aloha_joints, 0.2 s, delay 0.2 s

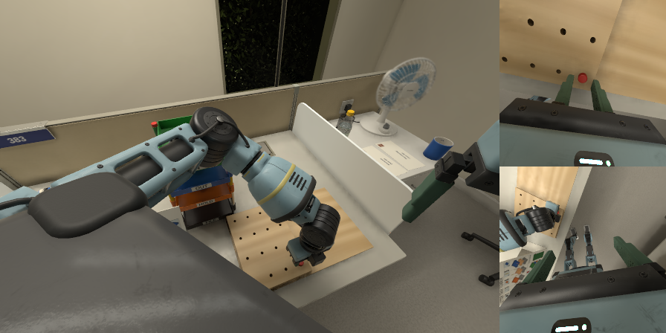R joints 113 29 -62 116 -69 115 -87, 347 -116 454, 0 0 -100, 0 -100 0, 110. L joints 100 11 -120 95 80 -61 -39, 400 28 58, 1 2 -100, 80 -60 0, 34. Torso joints 483. Base. Head 32 44. Camera 128 43 659, 61 38 -69, 53 -85 0
[1.741, 0.185, -2.091, 1.654, 1.395, -1.061, -0.674, 0.30, 1.968, 0.512, -1.088, 2.022, -1.209, 2.000, -1.520, 1.00, 0.483, 0.000, 0.000, 0.000, 0.560, 0.768]

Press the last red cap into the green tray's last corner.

[1.721, 0.184, -2.098, 1.642, 1.372, -1.045, -0.670, 0.30, 1.968, 0.512, -1.088, 2.022, -1.210, 1.999, -1.521, 1.00, 0.483, 0.000, 0.000, 0.000, 0.559, 0.768]
